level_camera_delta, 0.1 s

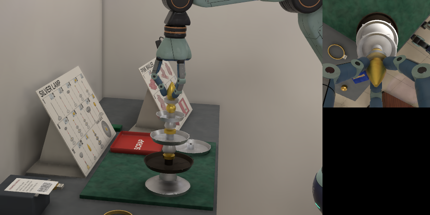R 40 302 1246, -1 100 0, 100 1 -5, 22, tips 0 -19 147, 17 10 146, -16 9 146. Base. Camera 601, 1 27 96, 100 -4 0

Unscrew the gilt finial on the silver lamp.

R500503500500506500504t500497500i503502500m497502500 B500500500
